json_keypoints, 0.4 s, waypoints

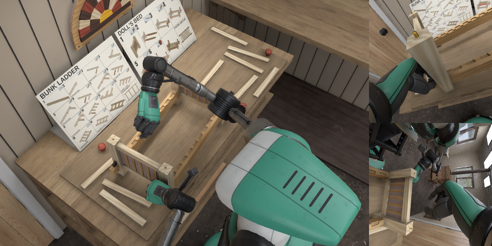R 484 -139 343, 40 41 -82, -68 73 3, 11, tips 15 29 124, 15 65 125, 6 43 74, -10 40 66, -22 39 59. L 385 -54 116, 4 -24 -97, -99 14 -8, 0, tips 16 -36 124, 18 -54 125, 7 -45 63, -10 -43 56, -22 -41 51. Base. Camera 111 422 1320, 21 -54 -82, -93 -36 0
{"right": {"points": [435.1, -188.3, 440.8, 494.1, -149.9, 342.4, 473.1, -127.5, 343.3], "thumb": [14.5, 28.6, 124.1], "index": [15.4, 65.4, 125.5], "middle": [6.2, 43.2, 74.3], "ring": [-9.7, 40.3, 66.0], "little": [-21.5, 38.7, 59.2]}, "left": {"points": [380.0, -25.7, 232.5, 375.4, -52.7, 115.3, 395.2, -55.5, 116.9], "thumb": [16.0, -36.2, 124.0], "index": [17.7, -53.9, 125.3], "middle": [6.6, -44.9, 62.7], "ring": [-10.0, -43.1, 55.9], "little": [-21.7, -41.4, 51.2]}, "base": [0.0, 0.0, 0.000]}

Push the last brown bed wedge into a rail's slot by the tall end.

{"right": {"points": [435.1, -188.3, 440.9, 494.3, -150.1, 342.5, 473.0, -127.4, 343.4], "thumb": [14.6, 29.3, 124.1], "index": [15.1, 64.5, 125.4], "middle": [6.1, 43.6, 74.1], "ring": [-9.8, 40.4, 66.2], "little": [-21.2, 38.7, 58.4]}, "left": {"points": [380.0, -25.9, 232.5, 374.4, -52.9, 115.2, 396.2, -56.0, 117.0], "thumb": [15.8, -33.0, 124.3], "index": [17.5, -56.8, 125.7], "middle": [6.6, -44.4, 62.9], "ring": [-10.3, -42.6, 56.0], "little": [-21.2, -40.8, 51.3]}, "base": [0.0, 0.1, 0.000]}
